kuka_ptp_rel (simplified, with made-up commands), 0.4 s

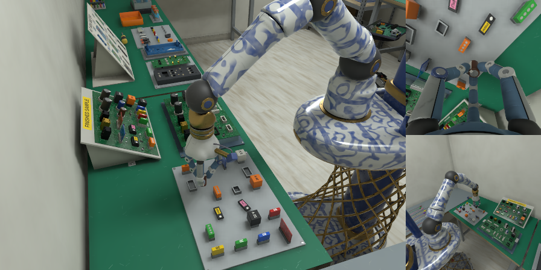R joints -26 44 -8 85 8 51 1, 561 192 80, 1 1 -100, 97 25 1, 17, tips 0 -16 146, 15 8 146, -14 8 146. Torso joints 536. Base. Camera 632 792 697, -10 -78 -62, -99 14 -2

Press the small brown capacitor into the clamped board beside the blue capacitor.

PTP_REL {A1 8.70, A2 -5.87, A3 0.20, A4 7.44, A5 -1.10, A6 -1.64, A7 -11.06}
GRIP(2.0)
